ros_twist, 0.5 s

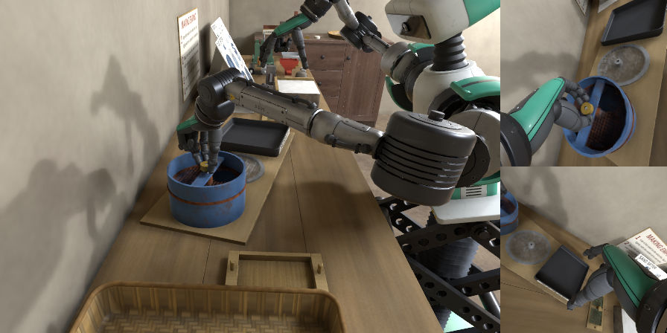R 473 -151 267, 0 0 -100, 100 0 0, 96, tips 15 -12 123, 24 105 124, 6 106 125, -10 40 67, -22 39 60. L 600 205 123, 1 1 -100, -66 75 0, 30, tips 15 -24 125, 24 -69 125, 6 -69 125, -10 -41 66, -22 -40 59. Base. Camera 391 866 486, 15 -87 -48, -98 -18 2

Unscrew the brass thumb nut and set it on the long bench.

right_twist: {linear: {x: 0.000, y: 0.000, z: 0.000}, angular: {x: 0.00, y: 0.00, z: 0.00}}
right_gripper: {position: 0.096}
right_thumb: {thumb_x: 0.000, thumb_y: 0.000, thumb_z: 0.000}
right_index: {index_x: 0.000, index_y: 0.000, index_z: 0.000}
right_middle: {middle_x: 0.000, middle_y: 0.000, middle_z: 0.000}
right_ring: {ring_x: 0.000, ring_y: 0.000, ring_z: 0.000}
right_little: {little_x: 0.000, little_y: 0.000, little_z: 0.000}
left_twist: {linear: {x: 0.000, y: -0.003, z: -0.001}, angular: {x: 0.02, y: 0.01, z: -2.04}}
left_gripper: {position: 0.030}
left_thumb: {thumb_x: 0.000, thumb_y: 0.000, thumb_z: 0.000}
left_index: {index_x: 0.000, index_y: 0.000, index_z: 0.000}
left_middle: {middle_x: 0.000, middle_y: 0.000, middle_z: 0.000}
left_ring: {ring_x: 0.000, ring_y: 0.000, ring_z: 0.000}
left_little: {little_x: 0.002, little_y: 0.002, little_z: 0.002}
cmd_vel: {linear: {x: 0.000, y: 0.000}, angular: {z: 0.000}}
